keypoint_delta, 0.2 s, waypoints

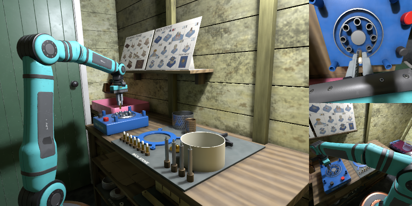R -240 237 1310, 0 100 -1, -70 0 -71, 11. Camera 391, -1 18 98, 100 4 0

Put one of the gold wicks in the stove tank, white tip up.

R497506513497501498503501504
